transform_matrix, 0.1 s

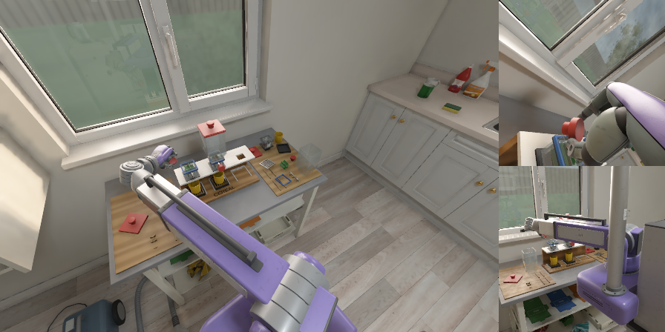R 733 33 279, 24 -47 -85, 66 -57 50, 12, tips 15 22 122, 16 67 123, 7 33 70, -8 29 64, -17 31 57. Base. Camera 23 125 874, 58 -41 -71, -58 -82 0
matrix: 0.714 0.658 0.240 0.733 0.679 -0.567 -0.467 0.033 -0.171 0.496 -0.851 0.279; gripper: 0.012; thumb: 0.015 0.022 0.122; index: 0.016 0.067 0.123; middle: 0.007 0.033 0.070; ring: -0.008 0.029 0.064; little: -0.017 0.031 0.057
base: 0.000 0.000 0.000

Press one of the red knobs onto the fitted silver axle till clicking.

matrix: 0.847 0.403 0.347 0.690 0.532 -0.638 -0.556 -0.009 -0.003 0.656 -0.755 0.276; gripper: 0.000; thumb: 0.017 0.040 0.117; index: 0.018 0.049 0.119; middle: 0.007 0.032 0.071; ring: -0.008 0.029 0.062
